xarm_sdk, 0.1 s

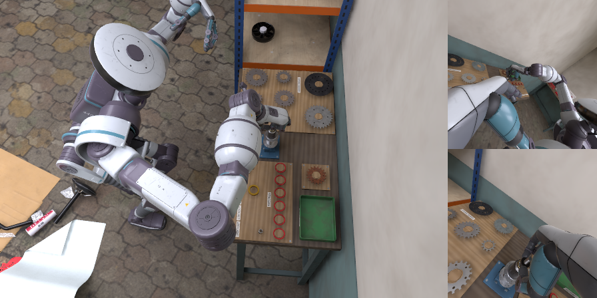R 640 29 946, -1 2 -100, 98 19 -1, 7, tips 23 37 132, 27 75 135, 9 55 79. L 296 268 1151, -40 -86 -32, -91 35 20, 119, tips 21 14 152, 30 -130 154, 6 -130 154. Base. Camera 604 -826 2341, -9 47 -88, 99 14 -2
right.set_servo_cartesian([639.8, 29.0, 945.7, -179.4, -1.4, 100.7])
right.set_gripper_position(52)
right.move_thumb(23.2, 37.5, 132.3)
right.move_index(26.6, 74.8, 135.0)
right.move_middle(8.6, 55.4, 78.6)
left.set_servo_cartesian([296.2, 268.2, 1151.0, 148.2, -68.1, -81.2])
left.set_gripper_position(850)
left.move_thumb(21.4, 13.6, 151.9)
left.move_index(29.9, -129.7, 153.6)
left.move_middle(5.8, -130.2, 154.5)
base.move(0.0, 0.0, 0.0)

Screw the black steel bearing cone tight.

right.set_servo_cartesian([636.3, 30.8, 945.7, -179.7, -0.4, 74.2])
right.set_gripper_position(0)
right.move_thumb(25.0, 43.9, 129.8)
right.move_index(27.5, 67.6, 131.8)
right.move_middle(8.6, 55.4, 78.5)
left.set_servo_cartesian([295.9, 269.1, 1150.7, 148.2, -68.2, -81.2])
left.move_thumb(21.3, 13.5, 151.9)
left.move_index(30.0, -129.6, 153.6)
left.move_middle(5.8, -130.1, 154.5)
